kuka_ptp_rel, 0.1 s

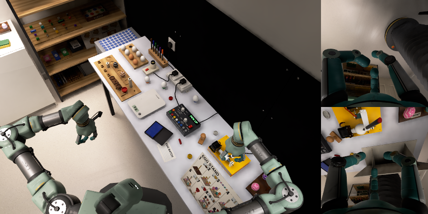R joints 99 65 -96 103 -122 110 -3, 462 -392 248, 0 0 -100, -100 -8 0, 49, tips 0 -32 146, 28 16 147, -28 16 146. L joints 103 61 -97 119 -118 110 -68, 419 300 267, 0 0 -100, -1 -100 0, 10, tips 0 0 147, 16 -10 109, -16 -10 108. Torso joints 392. Base. Camera -100 -158 1362, 57 11 -81, 19 -98 0

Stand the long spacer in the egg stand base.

R: PTP_REL {A1 -0.30, A2 -1.15, A3 0.15, A4 0.12, A5 0.09, A6 -0.29, A7 1.42}
R: GRIP(48.5)
L: PTP_REL {A1 0.01, A2 0.01, A3 0.01, A4 0.05, A5 0.00, A6 0.01, A7 0.04}
L: GRIP(9.8)
